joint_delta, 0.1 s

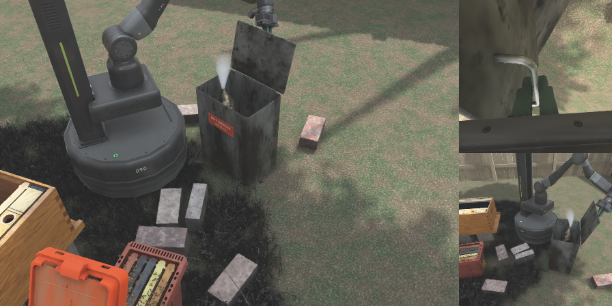R joints -4 57 61 -37 81 77, 670 -144 576, -18 -61 -77, 83 33 -46, 8. Torso joints 71. Camera -117 -1586 1471, 27 67 -69, 92 -40 -2

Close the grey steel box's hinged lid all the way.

R500498504500499499499
